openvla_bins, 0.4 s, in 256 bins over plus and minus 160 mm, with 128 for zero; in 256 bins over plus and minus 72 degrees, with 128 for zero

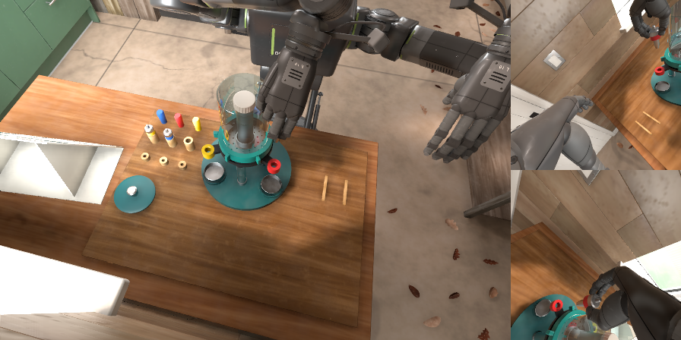R 46 -87 522, -21 38 90, -28 86 -42, 18, tips 16 30 124, 24 63 125, 6 63 125, -10 43 56, -22 42 51. L 351 -85 522, -1 45 89, 49 -78 40, 96, tips 15 22 118, 21 -116 118, 4 -116 119, -12 -117 115, -28 -113 96. Base. Camera 755, 1 -45 -89

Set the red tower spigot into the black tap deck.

129 156 180 127 143 159 10 128 128 128 128 128 128 128 128 128 128 128 128 128 128 128 128 128 128 128 128 128 255 128 128 128 128 128 128 128 128 128 128 128 128 128 128 128 128 128 128
